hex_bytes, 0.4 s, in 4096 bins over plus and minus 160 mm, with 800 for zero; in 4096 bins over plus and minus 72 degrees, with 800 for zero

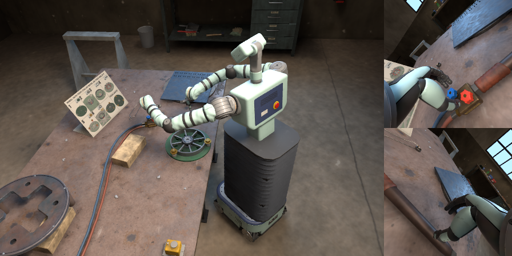R -106 1261 1630, 1 100 0, -24 0 97, 50, tips 12 8 104, 20 70 106, 5 71 105. L -369 1260 1566, 0 100 0, 26 0 -97, 38, tips 13 -14 104, 20 -65 105, 5 -65 105. Base. Camera 1361, -4 67 74, 100 7 0

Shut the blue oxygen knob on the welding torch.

8008008008008008005E78008008008008008008008008007CC7C57C78067FF62B87C800800800800800800800800800800800800
